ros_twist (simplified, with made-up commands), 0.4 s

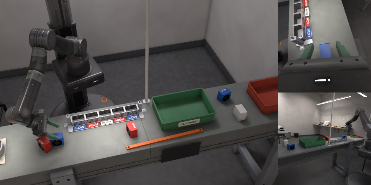R 553 -308 840, 22 66 -72, 94 -35 -3, 70. Base. Camera 1651 -447 2097, -63 35 -69, 49 87 -1

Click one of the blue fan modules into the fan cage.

twist: {linear: {x: -0.003, y: -0.002, z: -0.026}, angular: {x: 0.01, y: -0.02, z: 0.00}}
gripper: {position: 0.070}
cmd_vel: {linear: {x: 0.000, y: 0.000}, angular: {z: 0.000}}
